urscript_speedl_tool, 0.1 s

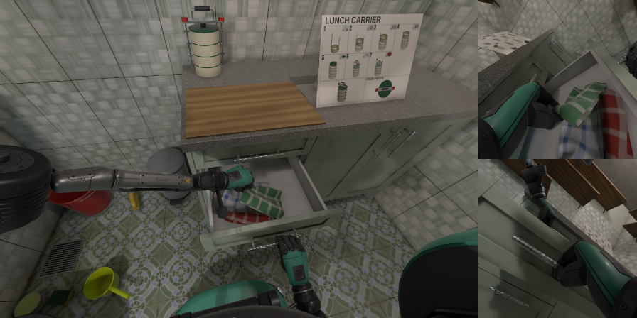R 157 650 182, -18 53 83, -11 -85 52, 0, tips 15 47 122, 17 55 126, 4 47 123, -12 48 121, -28 60 109. L 46 560 340, 26 94 23, -86 33 -40, 0, tips 15 -39 125, 17 -53 126, 6 -45 63, -10 -43 56, -22 -42 51. Base. Head -12 42. Camera 1292, 2 76 65, 100 -3 0

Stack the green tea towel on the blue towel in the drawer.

speedl(in_tool([0.000, 0.000, 0.000, 0.00, 0.00, 0.00]), a=5) # right
rq_move(255) # right
set_thumb([0.000, 0.000, 0.000]) # right
set_index([0.000, 0.000, 0.000]) # right
set_middle([0.000, 0.000, 0.000]) # right
set_ring([0.000, 0.000, 0.000]) # right
set_little([0.000, 0.000, 0.000]) # right
speedl(in_tool([-0.022, 0.059, 0.019, -0.01, -0.04, -0.13]), a=5) # left
rq_move(255) # left
set_thumb([0.000, 0.000, 0.000]) # left
set_index([0.000, 0.000, 0.000]) # left
set_middle([0.000, 0.000, 0.000]) # left
set_ring([0.000, 0.000, 0.000]) # left
set_little([0.000, 0.000, 0.000]) # left
set_base([0.000, 0.000, 0.00])
set_head([0.00, 0.00])
